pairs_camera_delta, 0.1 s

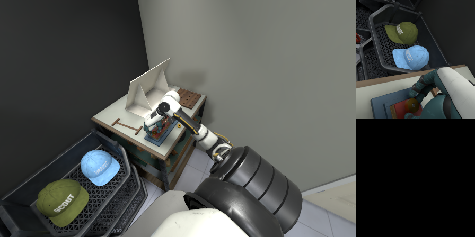R -132 75 670, -1 69 72, -97 17 -17, 25, tips 15 27 124, 24 67 125, 6 67 125, -9 41 62, -22 40 56. Base. Head -46 45. Camera 603, 1 -69 -72

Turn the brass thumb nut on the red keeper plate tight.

position x=+1 y=+0 z=+0 rotation rx=+0.1 ry=-0.5 rz=+0.0 grip=+1 thumb thumb_x=-1 thumb_y=+0 thumb_z=+0 index index_x=+0 index_y=+0 index_z=+0 middle middle_x=+0 middle_y=+1 middle_z=+0 ring ring_x=-1 ring_y=+0 ring_z=+1 little little_x=+0 little_y=+0 little_z=+2 | base forward=+0 left=+0 turn_left=+0.0
